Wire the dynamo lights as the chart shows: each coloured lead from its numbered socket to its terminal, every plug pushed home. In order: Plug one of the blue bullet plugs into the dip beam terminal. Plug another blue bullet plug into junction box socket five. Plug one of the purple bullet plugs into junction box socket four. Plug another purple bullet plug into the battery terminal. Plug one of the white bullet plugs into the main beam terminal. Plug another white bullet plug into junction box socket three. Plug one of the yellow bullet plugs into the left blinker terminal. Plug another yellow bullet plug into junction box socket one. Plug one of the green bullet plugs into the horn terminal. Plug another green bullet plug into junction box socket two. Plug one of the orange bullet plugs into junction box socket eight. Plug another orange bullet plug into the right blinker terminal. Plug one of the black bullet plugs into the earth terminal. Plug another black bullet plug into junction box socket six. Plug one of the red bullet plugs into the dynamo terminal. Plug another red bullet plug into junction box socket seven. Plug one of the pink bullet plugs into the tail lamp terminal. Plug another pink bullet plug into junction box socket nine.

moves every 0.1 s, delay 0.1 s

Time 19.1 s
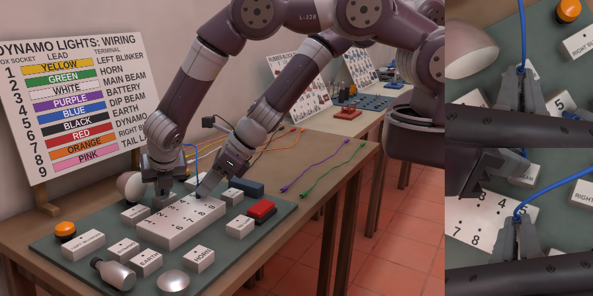C520 R488604456442581507511500599011e571510469 L463604462487582556597500524010e514503425

R502497500
L502497500
hold
hold
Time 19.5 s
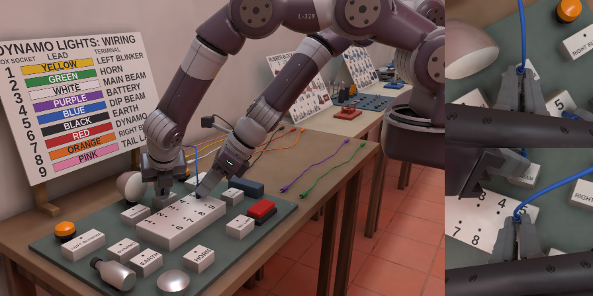C520 R488604456442581507511500599011e571510469 L463604462487582555597500524010e514502426

hold
R502497500500500501514 L502497500500500500514
R502498500500500501512 L502497500500500500512
hold
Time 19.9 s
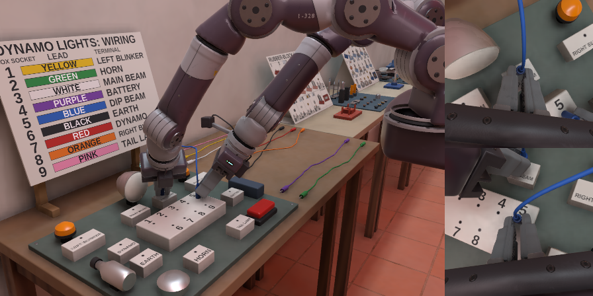C520 R488603456441581507511500599023e571510469 L463604462486582555597500524022e515502426

R503500501
hold
R507493500 L502492496
R514482499 L505481488
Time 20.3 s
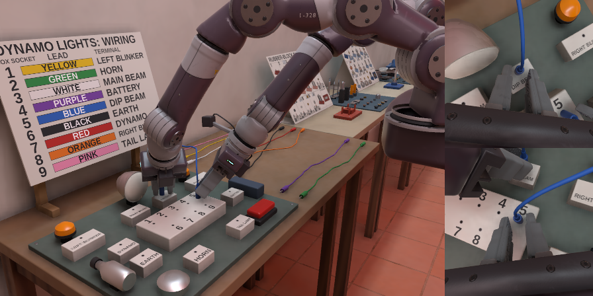C520 R489602456441581507511500599023e571508469 L464603461487582555597500524022e515501425

R522469498 L507468481
R529459497 L508458476
R532454499500500499500 L509453476
R532454502 L510453478
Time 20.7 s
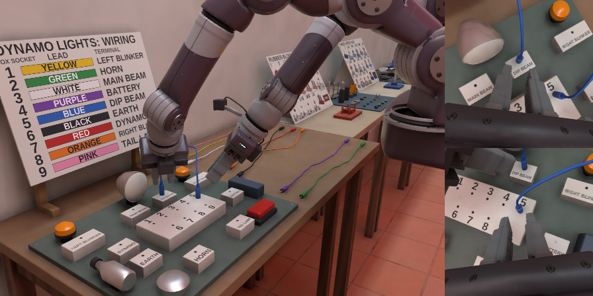C520 R499586455441580506511500599023e579490469 L466586452486582555597500524022e520486419

R533460511501501497500 L513458485500502499500
R537469522503503495500 L518467494500502498500
R538481533505503493500 L522478504499503498500
R538492542506503491509 L525488511499503498509
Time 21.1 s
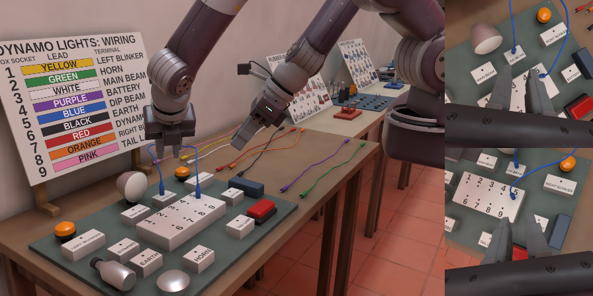C520 R513572463446583511513496599023e590473474 L473572448488583555598499522022e528474417

R538499546508503491500 L527496516498503499500
R538501546509502491500 L527500517497502501500
R538502547510500490500 L527500516496502503500
R538503548512498489500 L526500516495502505500
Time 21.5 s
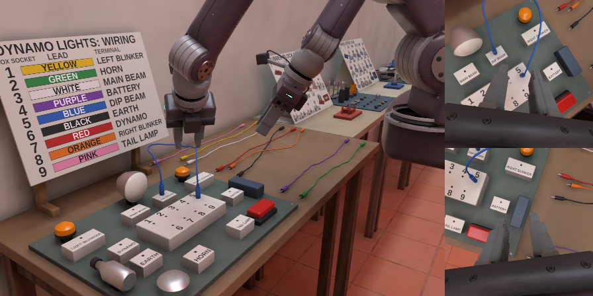C520 R527572480455587520514484598032e595465481 L483572454489584553598501519031e534468422

R538503547513497488500 L525501516493503507500
R538503547513496487500 L525502516491503509500
R538503547514495486500 L525502515490504510500
R537503547514494486500 L525503515489505510500
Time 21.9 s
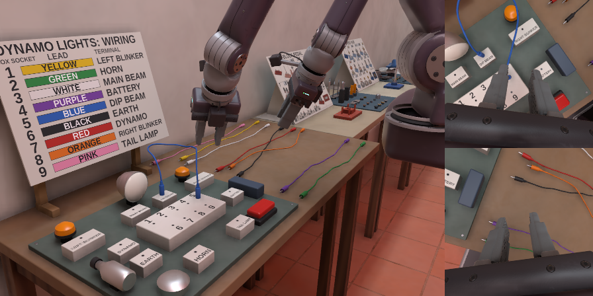C520 R543573500469589534504466594032e597462487 L493573461480588543598515515031e544464429

R538504547513494485500 L524503514487506510500
R538504546512495484500 L524503513486508510500
R538504546511495484500 L525504514485509510500
R539505547510495483500 L525505514484510510500
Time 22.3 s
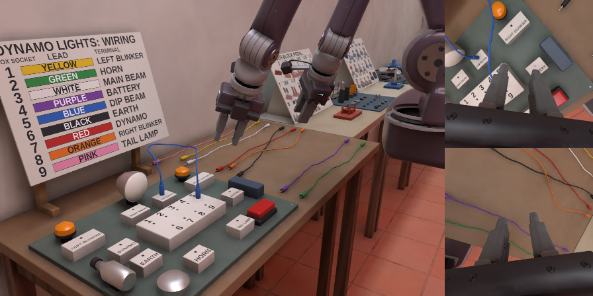C520 R560575522487586549483450585032e597462494 L505575469468591526594533497031e555463436

R539506546510496482500 L524506513483510509500
R539507546509496481500 L524507513481511508500
R537507545507495480500 L523507514479512508500
R538508545506495479500 L522508514477512508500
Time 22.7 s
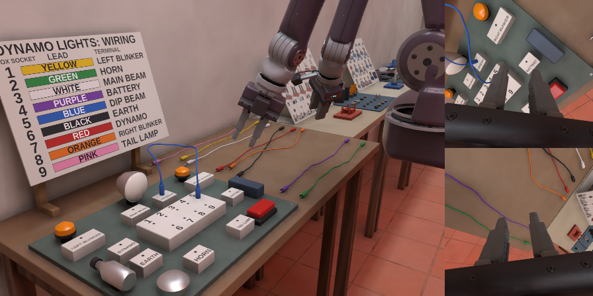C520 R574577539504582557466448578032e594465504 L514577474460591508588541475031e560463449

R538509544506495479500 L522509512476511508500
R538510543505495479500 L523510511475510508500
R537512541503494478500 L522511510474507508500
R535513540502493477500 L521512510473505507500
